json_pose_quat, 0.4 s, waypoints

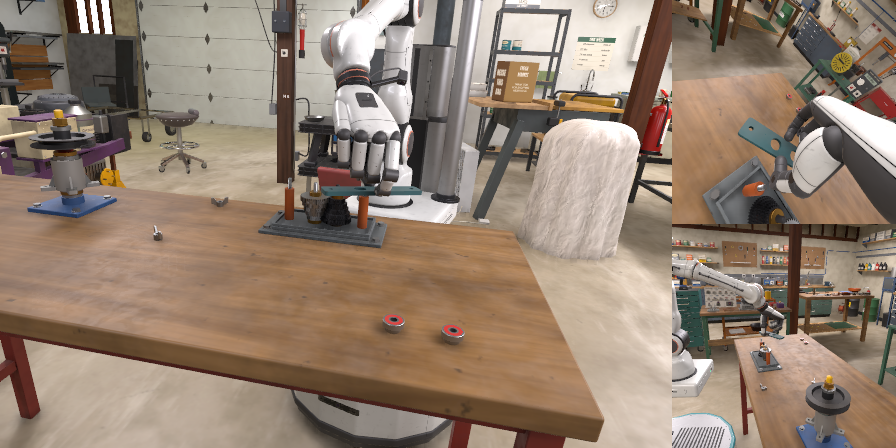R 543 148 108, 1 1 -100, 74 67 2, 18, tips 24 39 155, 24 94 155, 9 64 89, -14 61 80, -31 60 72. Base. Camera 1264 430 334, -84 -41 -35, -46 89 5
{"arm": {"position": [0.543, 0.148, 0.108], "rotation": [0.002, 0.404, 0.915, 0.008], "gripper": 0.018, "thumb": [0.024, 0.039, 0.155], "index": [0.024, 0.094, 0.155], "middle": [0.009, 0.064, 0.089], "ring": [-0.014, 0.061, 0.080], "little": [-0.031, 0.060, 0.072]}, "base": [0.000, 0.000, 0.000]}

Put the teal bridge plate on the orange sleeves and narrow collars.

{"arm": {"position": [0.518, 0.070, 0.122], "rotation": [0.002, 0.529, 0.848, -0.001], "gripper": 0.003, "thumb": [0.026, 0.061, 0.146], "index": [0.027, 0.074, 0.147], "ring": [-0.014, 0.061, 0.079]}}
